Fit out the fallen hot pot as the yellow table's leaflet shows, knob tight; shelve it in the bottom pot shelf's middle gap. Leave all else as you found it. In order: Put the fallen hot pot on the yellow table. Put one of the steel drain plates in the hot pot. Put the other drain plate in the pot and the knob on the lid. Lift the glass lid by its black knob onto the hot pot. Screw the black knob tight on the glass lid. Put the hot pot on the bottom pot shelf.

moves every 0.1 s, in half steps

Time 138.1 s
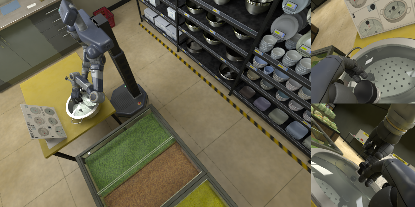C561 R286811468494581441490441420052t516514623i524581625m506581626r490540566l479539559e272796595 L278805439499600500537501593056t515489625i523418626m506418625r490459566l478461559e347761413

hold
Lt500496500i500505500m500505500
hold
Lt500496500i500505500
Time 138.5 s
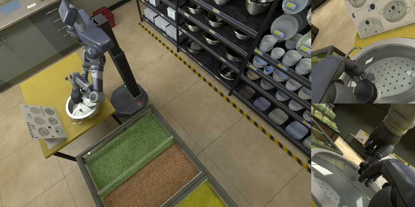C561 R286811468494581441490441420052t516514623i524581625m506581626r490540566l479539559e272796595 L278805438500600500537500593050t515486625i523422626m506421625r490459566l478461559e347761413

Rt499490500 Lt500496500i500505500m501505500
Rt499491500 Lt500496500i500505500
Lt500496500i500501500m500499500
Lt500495500
Lt500495500
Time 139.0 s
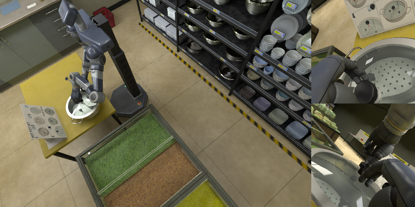C561 R286811468494581441490441420052t516514623i524581625m506581626r490540566l479539559e272796595 L278805438500600500537500593043t515481625i524424626m506422625r490459566l478461559e347761413

Rt499492501 Lt500499500
Lt501486497i499509498m500508498r500500499l501500499
Lt503470491i498518496m500516496r500500497l501500497
Rt500492501 Lt505458482i498525493m499522493
R498510500 Lr500500497
R498514500 L500500502500504500500t504458482i497525493m500522493r499500497l500500498
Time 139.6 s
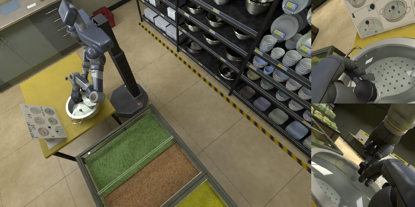C561 R286811468494581441490441420051t516515624i524581625m506581626r490540566l479539559e272796595 L278805438500600500537500593037t515477624i524426625m505424625r491459563l479461557e347761413

R498516500t499491500 L500500502500512500500l500500498
R498518500t499490500 L500500502500518500500r500500497l501499498
Rt499489500 L500500502500522500500r500499497l501499498
Rt498488501 L500500502500524500500
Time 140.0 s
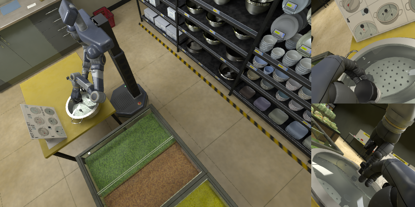C561 R286812469494581441490441420049t516517623i524581625m506581626r490540566l479539559e272795595 L278805438500600499547501588037t518477624i523425625m506425625r490459559l479460554e351759412

Rt498487501 L500500502500522500500t501459482r500499497l500500498
Rt498486501 L500500502500520500500e521480493
L500500502500514500500
Rt497485500 Lt496459482i499527492m500520493r499499499l500499499
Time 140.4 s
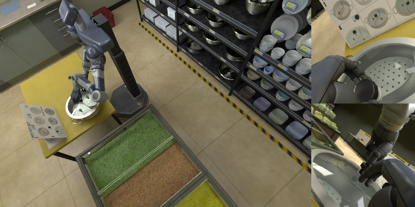C561 R286812469494581441490441420050t517516624i524581625m506581626r490540566l479539559e272795595 L279805438500600499558501581037t522477624i523425625m505426625r490459557l479460552e355755410

hold
Lt494459482r500498499
Rt496484500
hold
R495512503 Lt496476493i498515497m501511497
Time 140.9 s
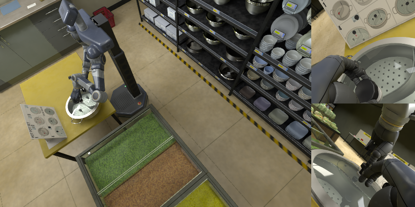C561 R286811469495581441490441420051t517515624i524581625m506581626r490540566l479539559e272795595 L279805438500600499558501581036t521477624i524425625m505426625r490457556l478459551e355755410

R495500512t496484500 L500500502500502500500t499498500i500501500m500501500r500501500
R496496526501502504500t495484500 L500500502500500500500t500501500i500499500m500499500
R501502545501502506500 L500500502500496500500t500502500i501497500m500497500
R502510559501502506500 L500500502500494500500t499502500i500496500m500496500
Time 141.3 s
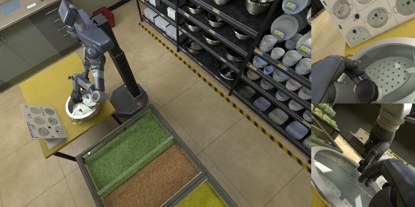C561 R286812476492581443490442419064t513502624i524581625m506581626r490540566l479539559e272793600 L278805439500600500557500582042t522480625i524423626m505424625r490458556l478459551e354756410

R505510563501502504500t501501500 L500500500500492500500t498509500i500493500m500493500r500501502l500501501
R507506560501502504500t502510501e515462558 L500498500498490500500t495510500i500495500m501493500r500501504l500501503
R505508561501502504500t502511501e521458559 L500498502498486500500t495506500i500499500m501497500r500503504l500501503
R504510557501502504500t502507500e529456557 L502490500500484500500t496501500m501501500r500501506l501501506
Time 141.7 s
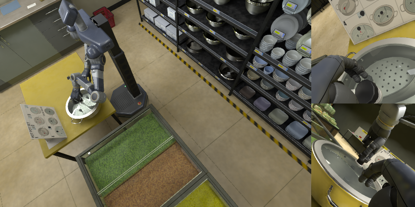C561 R286813489488582443490442419056t514510625i524581625m506581626r490540566l479539559e275784614 L278805438500600499549500587056t517489625i524418626m506417625r490460560l478460554e351758411

R504508550501502504500t501503500 L499468494500480502500t497499500
R505504536 L491460473499480504500
R504502517 L481476441496484509500r500500502l500500502e513486495
L475494418495486512500r500500502e530488495
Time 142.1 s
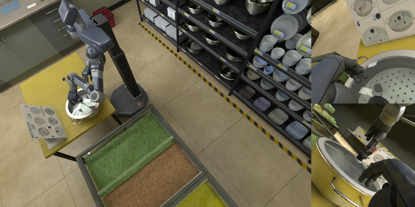C561 R287814495487581444491442419054t515512625i524581625m506581626r490540566l479539559e281778621 L276799432496600498538503592054t515488625i524419626m506419625r491460564l479461558e351757411

L473504408493488514500e534492498
L473506408493490514500e531494499
R500500502 L471506410491490515500e523498501
L472508412491488515500e515504502
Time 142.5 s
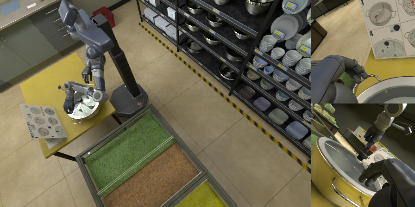C561 R287814495487582444491442419054t515512625i524581625m506581626r490540566l479539559e281778621 L268800409486599492528512595054t515488625i524419626m506419625r491460565l479461559e357755410

L474514412491486515500e509506502
L477528417492486516500
L484548428490484517500
L492556444489484513500
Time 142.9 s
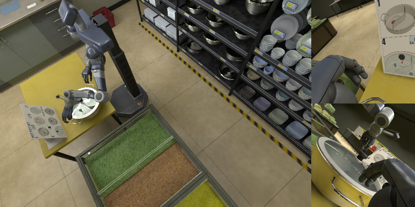C561 R287814495487582444491442419054t515512625i524581625m506581626r490540566l479539559e281778621 L264808390477596483515520597054t515488625i524419626m506419625r491460565l479461559e358759412

L497550464492488510500e495528514
L498534482496492507500e494516508
L499516496
hold
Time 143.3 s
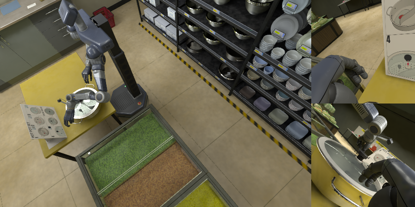C561 R287814495487582444491442419054t515512625i524581625m506581626r490540566l479539559e281778621 L263814386474594480509524597054t515488625i524419626m506419625r491460565l479461559e357763414

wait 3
Lt503498500i500498500m500499500
Lt527484499i500485499m500491502r500501504l500501501
Lt549461487i502463491m500467501r499496528l500501513
Lt550440470i502448477m499446490r494459553l493482539
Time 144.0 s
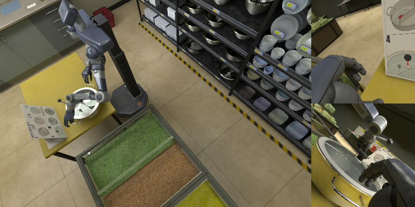C561 R287814495487582444491442419054t515512625i524581625m506581626r490540566l479539559e281778621 L263814386474594479509524597054t531480625i524410625m506413627r491461568l479461560e357763414

Lt523431456m498443478r489406534l483439539
Lt494444461i500478485m498462478r490406507l478420512
Lt484467475i500491491m499483486r499437480l486436487
Lt494490492i500497497m500500499r503483489l496479490
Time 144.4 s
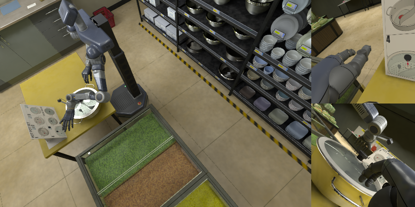C561 R287814495487582444491442419054t515512625i524581625m506581626r490540566l479539559e281778621 L263814386474594480510524597031t562401577i526361602m504350605r480364606l459386593e357763414

Lt498498498i499513507m500510508r503501500l501496497
Lt502503503i498538513m500532515r502519510l502508506
Lt502504504i497549506m500551509r503541510l505523508
Lt503505504i498540497m500550499r503550501l507540504
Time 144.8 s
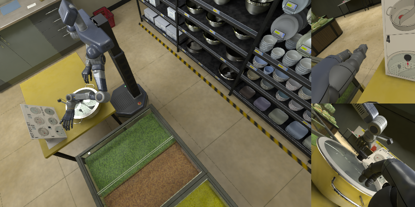C561 R287814495487582444491442419054t515512625i524581625m506581626r490540566l479539559e281778621 L263814386474594479510524597006t561400577i525387613m505372618r484373611l460387594e357763414

Li499523492m500533491r502539493l507538495
Li500510495r501518494l504522493
Lr501507496
Ll501503498
